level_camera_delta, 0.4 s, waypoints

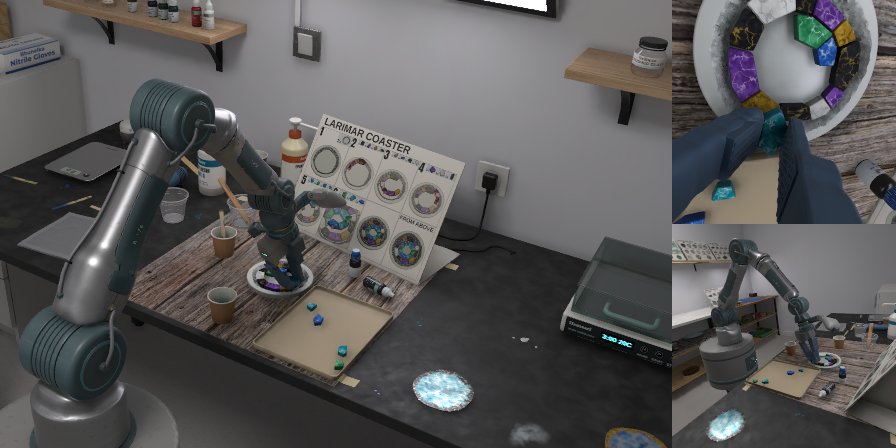R -36 995 1536, 22 95 24, 63 -33 71, 18. Base. Camera 1034, 3 49 87, 100 -5 0

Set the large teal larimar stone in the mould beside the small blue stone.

R496507548500540499497 B500500500
